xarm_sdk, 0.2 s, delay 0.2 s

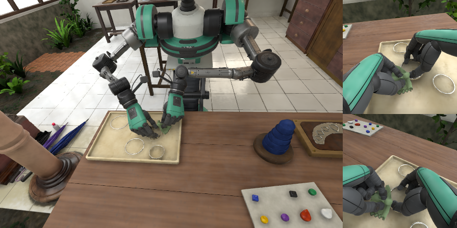R 558 -117 23, -10 47 -87, 98 22 0, 16, tips 15 25 125, 15 68 125, 7 43 74, -10 40 66, -21 39 59. L 520 -92 20, 14 -48 -87, -96 -28 0, 0, tips 15 -43 123, 16 -59 125, 7 -45 62, -10 -43 56, -22 -42 51. Base. Camera 951 38 515, -70 -14 -70, -11 99 -9
right.set_servo_cartesian([558.2, -116.8, 23.2, 179.8, -29.1, 102.8])
right.set_gripper_position(144)
right.move_thumb(14.8, 24.6, 124.7)
right.move_index(15.3, 68.3, 125.3)
right.move_middle(6.7, 43.4, 73.8)
right.move_ring(-9.6, 40.5, 66.3)
right.move_little(-20.9, 39.3, 59.3)
left.set_servo_cartesian([519.7, -92.3, 20.5, -179.9, -30.1, -73.5])
left.set_gripper_position(0)
left.move_thumb(14.9, -43.4, 123.3)
left.move_index(15.9, -59.2, 124.9)
left.move_middle(6.7, -44.8, 62.3)
left.move_ring(-10.3, -43.2, 56.0)
left.move_little(-22.0, -41.9, 50.5)
base.move(0.0, 0.0, 0.0)

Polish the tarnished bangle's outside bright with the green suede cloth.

right.set_servo_cartesian([557.3, -115.3, 18.3, 180.2, -29.1, 102.5])
right.set_gripper_position(310)
right.move_thumb(14.7, 11.8, 125.8)
right.move_index(13.3, 80.8, 126.5)
right.move_middle(6.6, 43.4, 73.4)
right.move_ring(-9.6, 40.5, 66.4)
right.move_little(-21.1, 39.3, 58.8)
left.set_servo_cartesian([551.2, -80.1, 19.1, -180.0, -29.8, -90.7])
left.move_thumb(16.3, -52.2, 120.3)
left.move_index(17.0, -50.2, 121.7)
left.move_middle(6.6, -44.9, 62.4)
left.move_ring(-10.8, -42.6, 55.7)
left.move_little(-21.6, -41.9, 50.5)
base.move(0.1, -0.1, 0.0)
